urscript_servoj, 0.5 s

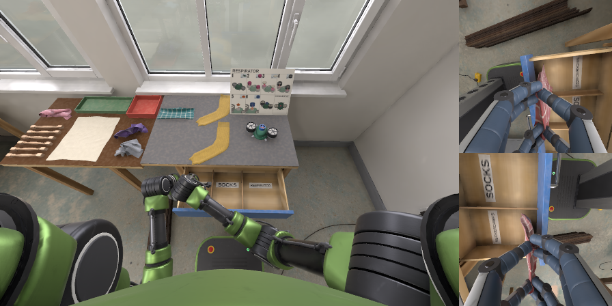R joints -59 10 96 -27 -86 -129, 355 162 839, -10 -2 -99, -99 -9 11, 0, tips 0 -12 144, 12 0 145, -12 1 145. L joints 9 -22 128 13 -75 157, 357 249 839, -10 3 -99, 97 -24 -11, 0, tips 0 11 143, 12 2 145, -12 -1 145. Torso joints 628. Base. Head 0 57. Camera 101 2 1620, 54 0 -84, 0 -100 0
servoj([-1.0311, 0.1764, 1.6832, -0.4718, -1.4935, -2.2600]) # right
rq_move(255) # right
set_thumb([0.000, -0.012, 0.144]) # right
set_index([0.012, 0.000, 0.145]) # right
set_middle([-0.012, 0.001, 0.145]) # right
servoj([0.1642, -0.3826, 2.2410, 0.2294, -1.3103, 2.7387]) # left
rq_move(255) # left
set_thumb([0.000, 0.011, 0.143]) # left
set_index([0.012, 0.002, 0.145]) # left
set_middle([-0.012, -0.001, 0.145]) # left
set_torso([0.628])
set_base([0.000, 0.000, 0.0000])
set_head([0.0017, 0.9992])

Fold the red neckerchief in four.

servoj([-1.0081, 0.1673, 1.5841, -0.5307, -1.3359, -2.2139]) # right
set_thumb([0.000, 0.006, 0.135]) # right
set_index([0.012, -0.014, 0.139]) # right
set_middle([-0.012, -0.012, 0.139]) # right
servoj([0.1739, -0.3660, 2.1187, 0.2779, -1.1396, 2.6890]) # left
rq_move(254) # left
set_thumb([0.000, -0.005, 0.135]) # left
set_index([0.012, 0.015, 0.138]) # left
set_middle([-0.012, 0.011, 0.138]) # left
set_base([0.000, 0.000, -0.0001])
